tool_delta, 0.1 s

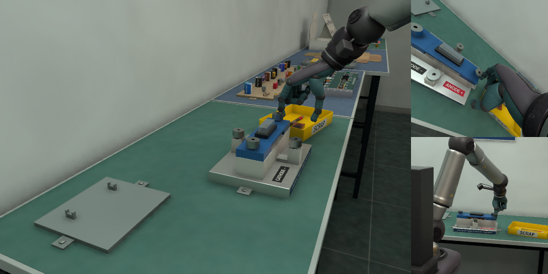R 227 247 782, 0 100 0, -90 0 44, 37, tips 15 13 124, 14 88 125, 6 44 74, -10 40 66, -22 39 60. Camera 346, 0 36 93, 100 0 0

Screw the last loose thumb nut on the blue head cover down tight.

R523502500500500499495t500500500i501489500m500500500r500500500l500500500
